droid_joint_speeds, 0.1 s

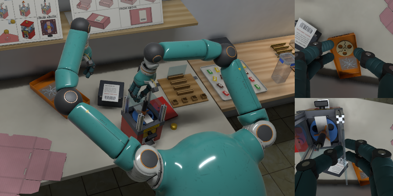R joints 152 29 -76 83 119 -91 -11, 395 137 295, 7 10 -99, -20 98 9, 0, tips 0 -7 145, 12 7 146, -12 8 146. L joints 139 74 -84 69 107 -109 -50, 578 324 292, 0 0 -100, -21 98 0, 31, tips 0 25 145, 12 -24 147, -12 -24 146. Torso joints 348. Base. Camera -531 587 1318, 63 -33 -70, -36 -93 12

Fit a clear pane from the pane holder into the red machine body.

[-0.11, -0.06, 0.04, -0.26, 0.12, -0.10, -0.17, 1.00, 0.000, 0.000, 0.000, 0.000, 0.000, 0.000, 0.000, 0.000, 0.000, 0.00, 0.00, 0.00, 0.00, 0.00, 0.00, 0.00, 0.75, 0.000, 0.000, 0.000, 0.000, 0.000, 0.000, 0.000, 0.000, 0.000, 0.000, 0.000, 0.000, 0.00]
